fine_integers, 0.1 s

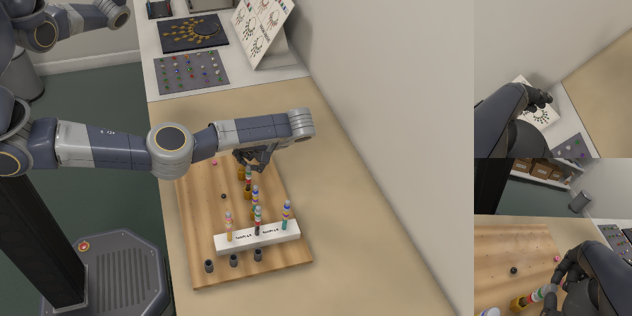R 574 -133 151, -5 0 -100, -67 74 3, 4, tips 18 32 107, 18 58 108, 6 43 74, -10 40 66, -22 39 60. L 505 339 417, 0 0 -100, -100 0 0, 96, tips 15 12 123, 21 -106 124, 4 -106 125, -13 -107 122, -28 -104 102. Base. Camera 390 -814 974, 15 65 -74, 97 -23 -1
57388,-13289,15085,11163,-28894,-251,365,1757,3189,10684,1836,5803,10845,630,4304,7403,-1007,4029,6593,-2172,3913,5974,50483,33884,41667,22203,-22200,-17,9600,1505,1199,12309,2110,-10566,12424,400,-10620,12530,-1254,-10689,12155,-2814,-10437,10222,0,0,0

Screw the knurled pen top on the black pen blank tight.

57357,-13286,14995,10401,-29165,-264,0,1859,3726,10311,1881,5472,10526,629,4304,7155,-1007,4029,6345,-2073,3913,5776,50500,33894,41661,22203,-22201,-28,9600,1505,1199,12309,2110,-10566,12423,400,-10620,12530,-1254,-10689,12154,-2814,-10437,10222,10,11,3
